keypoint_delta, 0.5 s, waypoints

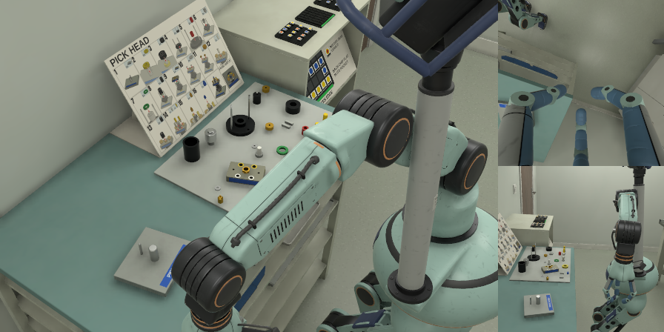R -48 845 401, 0 100 0, -65 0 -76, 41, tips 0 -34 146, 22 13 145, -22 13 145. Base. Camera 1041, 1 70 71, 100 -1 0

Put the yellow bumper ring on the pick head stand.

R423521669498501509502501489t500501501i505503502m495503502 B500500500
